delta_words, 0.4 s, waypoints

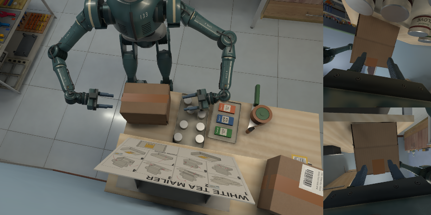R -356 1072 463, 94 33 1, -5 12 99, 59. L 55 1091 446, -97 25 -6, 7 3 -100, 60. Base. Camera 1228, -6 93 36, 100 7 0

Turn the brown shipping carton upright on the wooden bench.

R right 17 down 21 near 5 tipaway 7 cw 3 tipright 6 L left 27 up 3 near 2 tipnear 2 cw 5 tipleft 2 B500500500
